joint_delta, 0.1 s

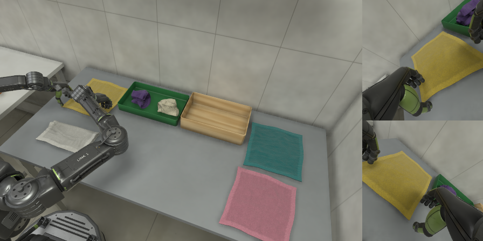R joints 89 30 -86 91 58 -76 64, 587 -98 70, -3 1 -100, 100 0 -3, 53, tips 15 13 124, 21 81 126, 4 81 125, -13 81 122, -28 84 109. L joints 93 31 -91 88 -117 71 -121, 596 111 69, -4 0 -100, -100 5 4, 53, tips 15 -13 124, 21 -82 125, 4 -81 125, -12 -79 121, -28 -85 109. Torso joints 295. Base. Camera -123 -739 972, 64 18 -74, 31 -95 3

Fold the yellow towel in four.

R498465506429493524472504t500498500i500502500m500502500r500503500l500501500 L494482506423510457429504t500502500i500498500m500499500r500496500l500499500 B500500500
